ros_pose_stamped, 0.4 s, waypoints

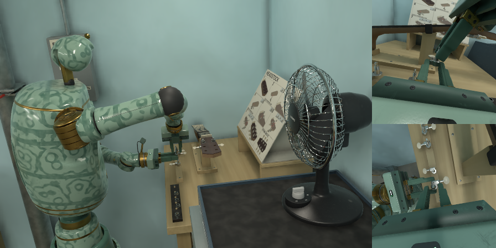R 463 19 124, 7 34 -94, 97 -23 -1, 22. L 457 30 89, 97 -26 2, -26 -97 0, 23. Base. Camera 124 -1350 735, 26 91 -33, 95 -30 -9
right_pose: {position: {x: 0.4630, y: 0.0187, z: 0.1238}, orientation: {x: -0.773, y: -0.610, z: -0.136, w: 0.113}}
right_gripper: {position: 0.0219}
left_pose: {position: {x: 0.4566, y: 0.0300, z: 0.0894}, orientation: {x: 0.695, y: -0.092, z: 0.707, w: 0.092}}
left_gripper: {position: 0.0234}
base: {forward: 0.0000, left: 0.0000, turn_left: 0.000}

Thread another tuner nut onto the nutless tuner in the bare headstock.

right_pose: {position: {x: 0.4386, y: -0.0563, z: 0.1249}, orientation: {x: -0.778, y: -0.614, z: -0.104, w: 0.084}}
left_pose: {position: {x: 0.4558, y: 0.0292, z: 0.0899}, orientation: {x: 0.695, y: -0.093, z: 0.707, w: 0.092}}
left_gripper: {position: 0.0000}
